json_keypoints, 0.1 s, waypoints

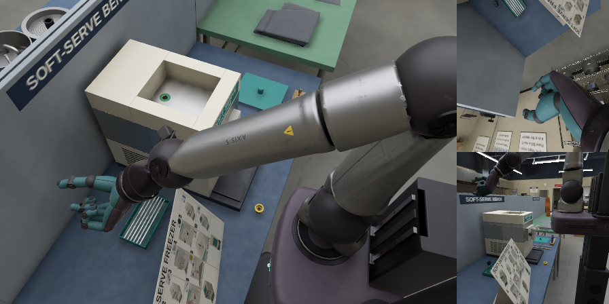R 544 112 616, 98 16 -9, -12 22 -97, 30, tips 15 16 125, 15 78 125, 6 44 74, -10 40 66, -21 39 60. Base. Camera 223 309 1188, 11 -54 -83, -97 -25 4
{"arm": {"points": [426.1, 92.6, 626.4, 547.1, 106.8, 640.5, 541.0, 117.9, 591.7], "thumb": [15.0, 15.6, 124.6], "index": [14.8, 78.5, 125.3], "middle": [6.1, 43.6, 74.5], "ring": [-10.2, 40.4, 66.3], "little": [-21.4, 39.5, 59.8]}, "base": [0.0, 0.0, 0.000]}

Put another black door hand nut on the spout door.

{"arm": {"points": [435.7, 68.8, 595.8, 556.1, 91.6, 597.2, 545.5, 95.1, 548.1], "thumb": [15.1, 15.3, 124.7], "index": [14.8, 78.6, 125.3], "middle": [6.6, 43.7, 74.8], "ring": [-10.2, 39.7, 66.0], "little": [-21.2, 39.5, 59.9]}, "base": [0.4, 0.6, 0.000]}
